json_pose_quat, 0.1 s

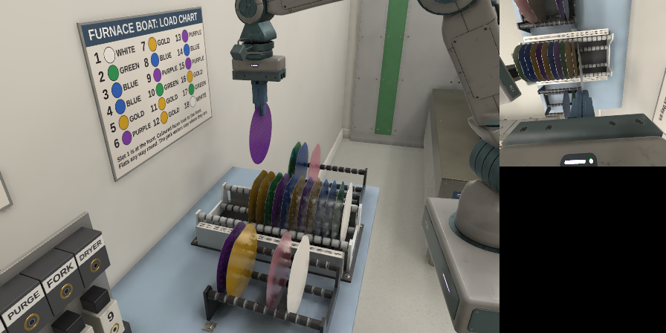R 576 -59 312, 0 0 -100, 99 -17 0, 0. Base. Camera 404 749 572, 22 -87 -44, -97 -22 -5
{"arm": {"position": [0.576, -0.059, 0.312], "rotation": [0.000, 0.764, 0.646, -0.002], "gripper": 0.000}, "base": [0.000, 0.000, 0.000]}

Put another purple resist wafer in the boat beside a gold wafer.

{"arm": {"position": [0.589, -0.033, 0.266], "rotation": [0.002, 0.763, 0.646, 0.000]}}
